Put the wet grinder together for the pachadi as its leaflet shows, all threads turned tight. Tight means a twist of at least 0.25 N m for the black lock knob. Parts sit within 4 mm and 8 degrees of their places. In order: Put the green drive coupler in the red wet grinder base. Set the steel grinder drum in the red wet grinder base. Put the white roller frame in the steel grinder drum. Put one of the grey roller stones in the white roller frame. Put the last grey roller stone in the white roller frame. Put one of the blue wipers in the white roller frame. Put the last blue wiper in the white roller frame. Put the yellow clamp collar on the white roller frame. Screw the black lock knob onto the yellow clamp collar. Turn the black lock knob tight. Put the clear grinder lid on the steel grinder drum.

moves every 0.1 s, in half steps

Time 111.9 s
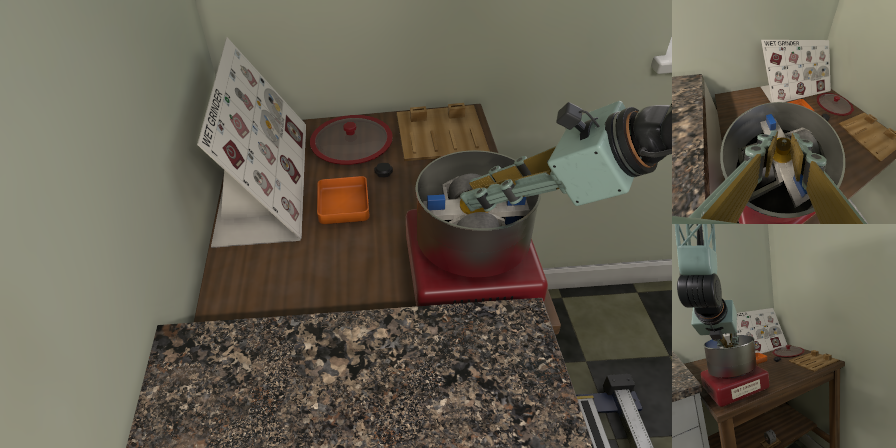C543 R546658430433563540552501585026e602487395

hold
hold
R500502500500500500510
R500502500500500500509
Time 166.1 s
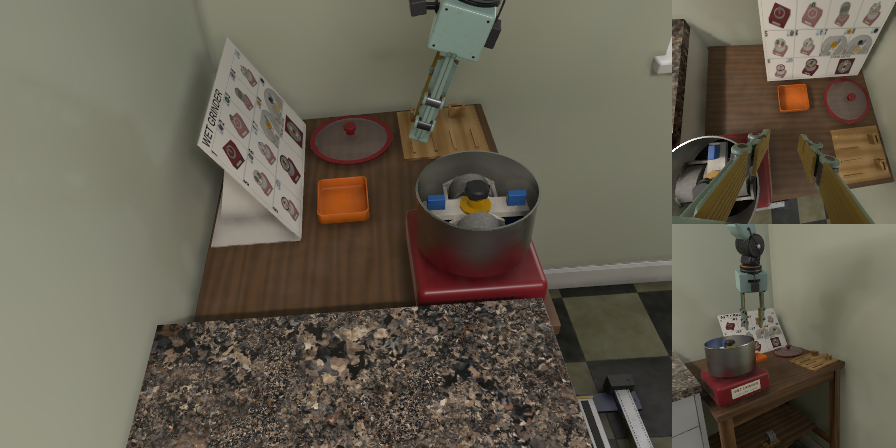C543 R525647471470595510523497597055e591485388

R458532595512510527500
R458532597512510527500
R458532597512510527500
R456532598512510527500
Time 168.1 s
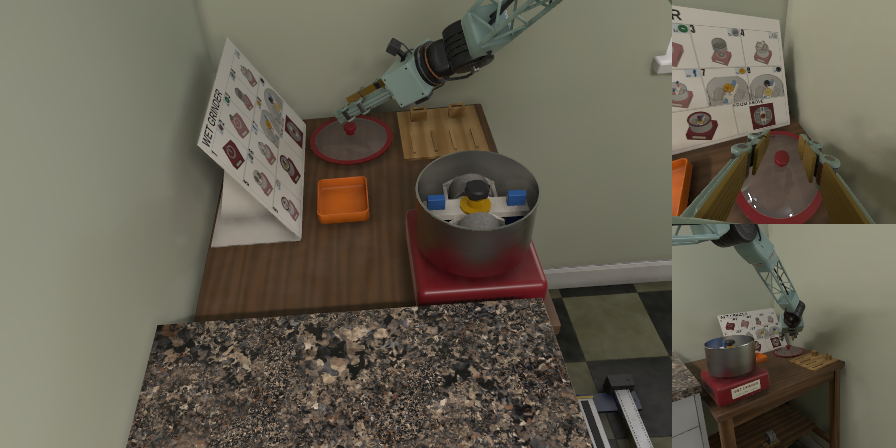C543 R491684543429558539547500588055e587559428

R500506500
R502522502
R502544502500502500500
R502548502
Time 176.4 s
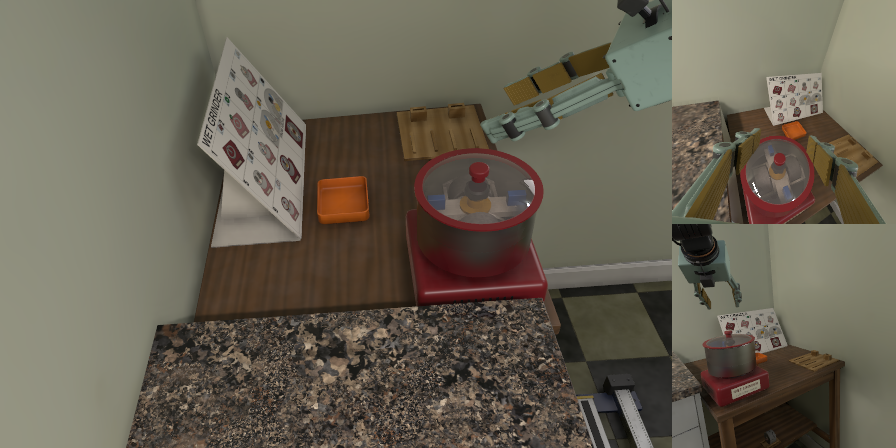C543 R552616426430559540549499587090e623453360

R500502500
hold
hold
hold
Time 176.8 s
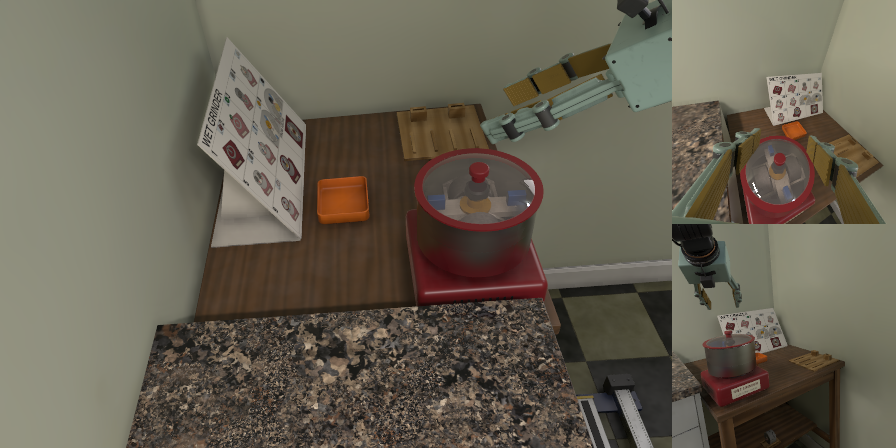C543 R552617426430559540549499587090e623454360

hold
hold
hold
hold
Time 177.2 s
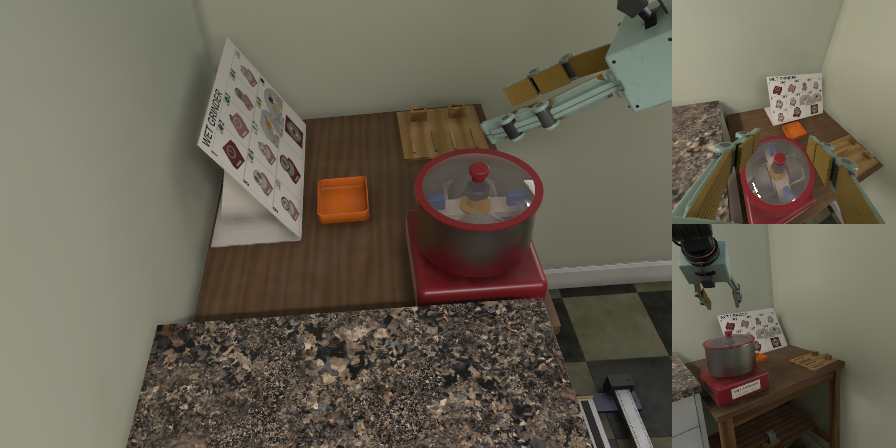C543 R552617426430559540549499587090e623454360

hold
hold
hold
hold
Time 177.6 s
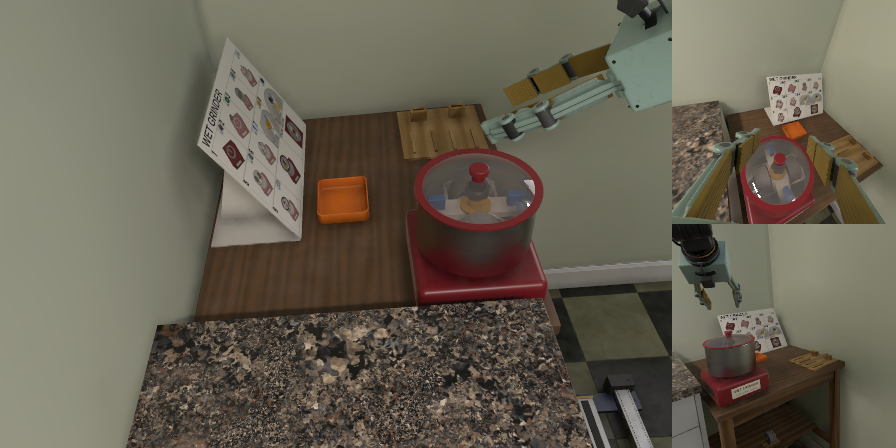C543 R552617426430559540549499587090e623454360

done
